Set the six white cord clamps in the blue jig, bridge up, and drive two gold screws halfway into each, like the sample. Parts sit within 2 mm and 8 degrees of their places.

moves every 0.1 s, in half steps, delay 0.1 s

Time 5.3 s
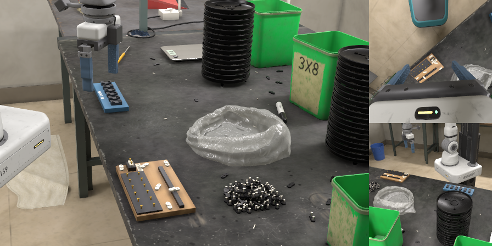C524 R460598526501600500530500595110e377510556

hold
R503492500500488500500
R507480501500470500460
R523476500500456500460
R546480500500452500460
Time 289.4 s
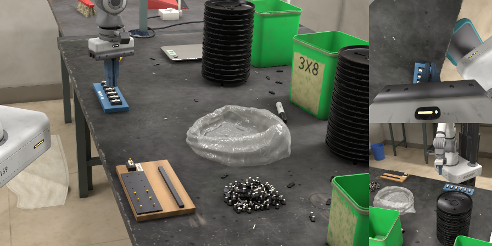C524 R454628604500600499428499431004e391512567

R475518617503406500500
R478518604502406501500
R481520589502408501500
R484524576502408501500
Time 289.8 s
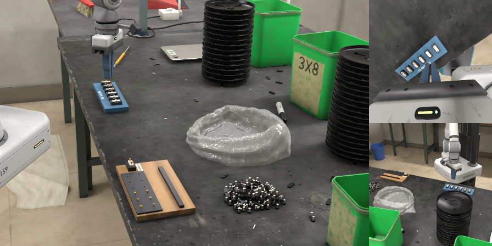C524 R449631626500600499488499401004e396515577

R487526559502408501500
R491526544502410501500
R496522525503430500500
R499518512501452498500
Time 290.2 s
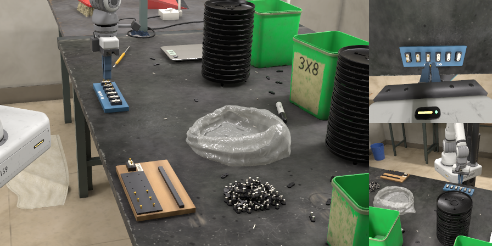C524 R447637636500600500548500412004e400518585

R499510504500476500500
hold
hold
hold
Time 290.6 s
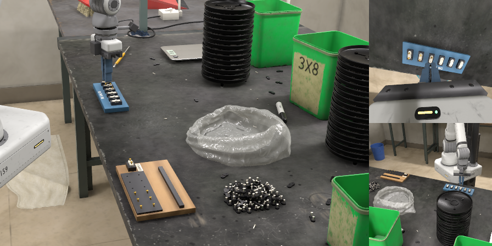C524 R447638637500600500557500418004e400518586

R500506500500500500490
R500512500
R500514500
R500512500
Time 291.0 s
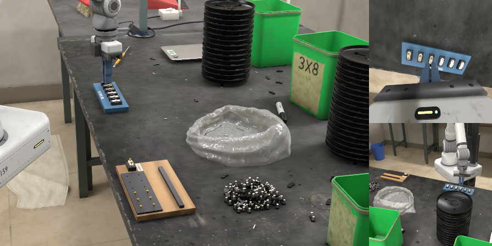C524 R447640637500600500557500418004e401519587

R500510500
R500508500
R498508499
R498506499
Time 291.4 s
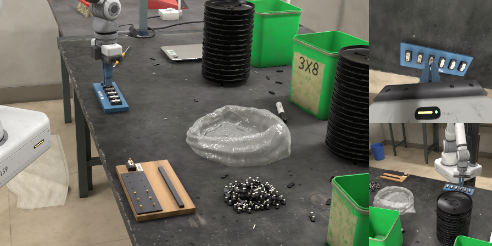C524 R447642637500600500557500418004e402519587

R500504500
hold
R500502500
R500504500
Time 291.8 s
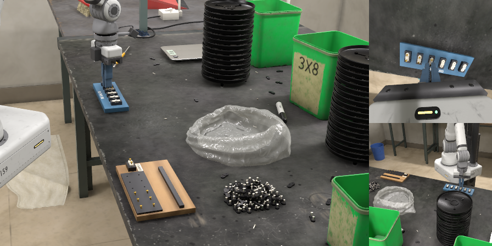C524 R447643637500600500557500418004e402519588

hold
hold
R500502500500546500500
R500504500501592498500
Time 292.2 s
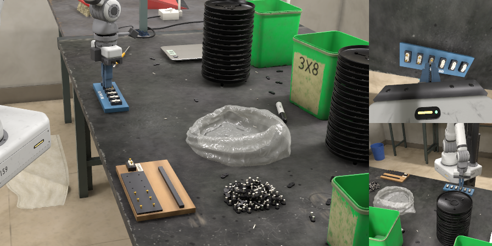C524 R447643637500600500547500412004e402520588

R500504500501612498500
R500504500500616500500
R500504500499616502500
R500504500500616500500
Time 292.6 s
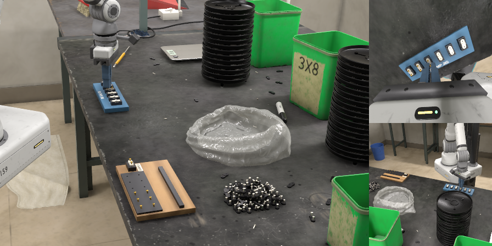C524 R447643637500600500467500406004e402519588

R500504500498616499500
R500504500498616499500
R502504501499614502500
R502504501500614500500
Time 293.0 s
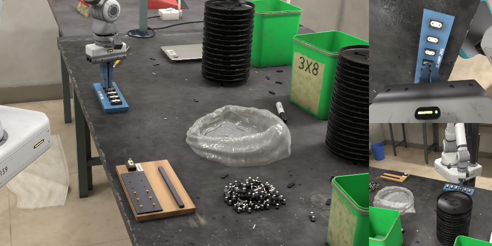C524 R447643637500600500408500461004e402520588

R502504501500616500500
R500504500500616500500
R500504500500616500500
R501504498500616500500
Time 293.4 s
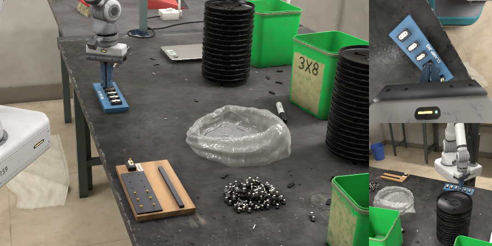C524 R447643637500600500409500542004e403520588

R501504498500616500500
R501504498498616499500
R501504498498614499500
R500504500500614500500
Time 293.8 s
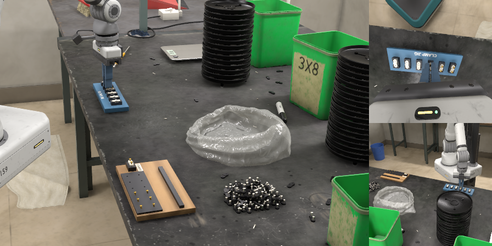C524 R447643637500600500470500595004e403520588

R501504498500616500500
R501504498498616499500
R500504497498616499500
R498504499500616500500
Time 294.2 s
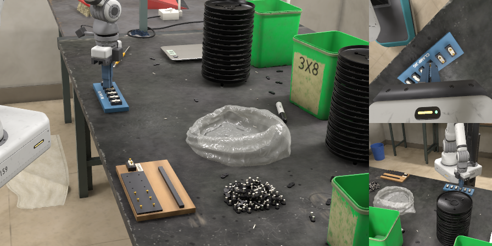C524 R447643637500600500550500586004e403520588

R498504499500616500500
R498504499500616500500
R498504499498616499500
R498504499500616500500
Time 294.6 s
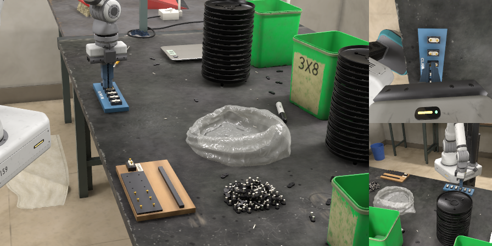C524 R447643637501600500598499520004e402519588

R498504499500614500500
R498504499499608502500
R498504499499570502500
hold
